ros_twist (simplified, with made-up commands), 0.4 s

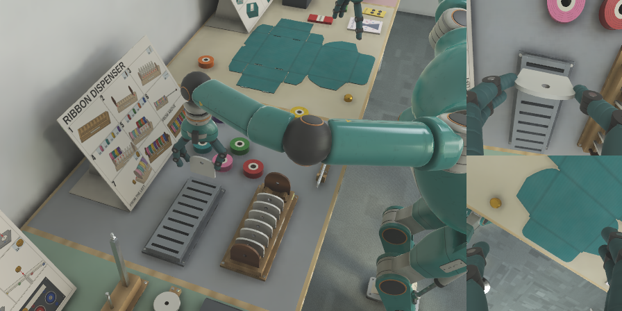R 379 -401 982, 0 0 -100, 57 -82 -1, 126, tips 0 -75 146, 12 74 147, -12 74 147. L 643 257 890, 2 -1 -100, -100 -9 -2, 71, tips 0 42 146, 12 -39 147, -12 -53 146. Base. Camera 284 1079 1750, 23 -69 -68, -95 -31 -1

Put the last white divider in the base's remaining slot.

right_twist: {linear: {x: 0.000, y: 0.000, z: 0.000}, angular: {x: 0.00, y: 0.00, z: 0.00}}
right_gripper: {position: 0.126}
right_thumb: {thumb_x: 0.000, thumb_y: 0.000, thumb_z: 0.000}
right_index: {index_x: 0.000, index_y: 0.000, index_z: 0.000}
right_middle: {middle_x: 0.000, middle_y: 0.000, middle_z: 0.000}
left_twist: {linear: {x: -0.173, y: -0.004, z: 0.101}, angular: {x: 0.01, y: 0.01, z: 0.00}}
left_gripper: {position: 0.056}
left_thumb: {thumb_x: 0.000, thumb_y: 0.000, thumb_z: 0.000}
left_index: {index_x: 0.000, index_y: 0.000, index_z: 0.000}
left_middle: {middle_x: 0.000, middle_y: 0.000, middle_z: 0.000}
cmd_vel: {linear: {x: 0.000, y: 0.000}, angular: {z: 0.000}}
